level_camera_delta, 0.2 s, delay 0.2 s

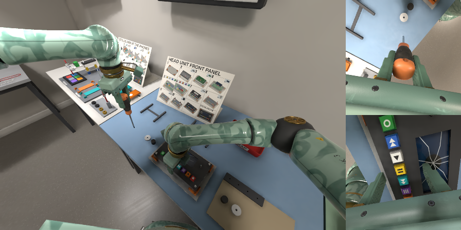R 18 526 214, 0 100 0, 64 0 77, 71. L -192 321 379, 1 100 0, -30 0 -95, 31. Base. Camera 573, 0 72 69, 100 0 0

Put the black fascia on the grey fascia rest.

R501497500500500500480 L500500500500500500469 B500500500
